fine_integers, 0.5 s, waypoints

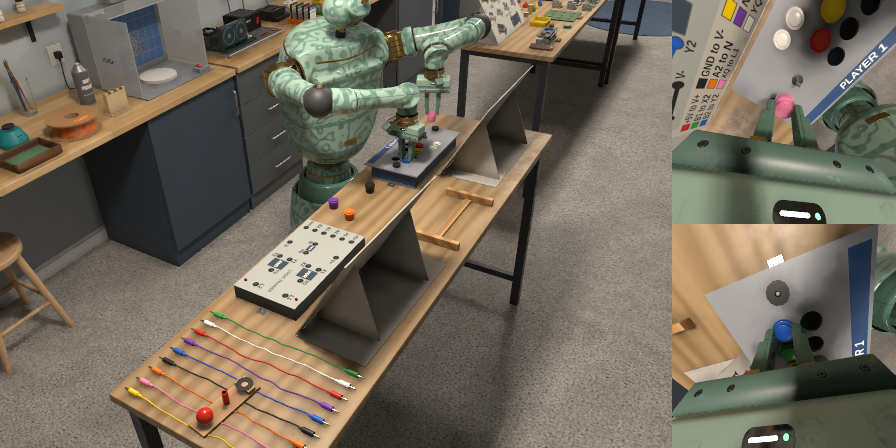R 489 -19 73, 0 1 -100, -96 -27 -1, 23. L 401 175 146, 0 0 -100, -71 -71 0, 23. Base. Camera 1825 -1229 1035, -68 47 -56, 59 80 -5
48874,-1893,7290,-24992,18887,44,2281,40053,17466,14644,28970,-12026,-19,2309,0,0,0

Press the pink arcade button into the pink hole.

48806,-1927,7332,-25005,18904,30,3782,40022,17442,14670,28975,-12028,-18,32,-1,7,-2
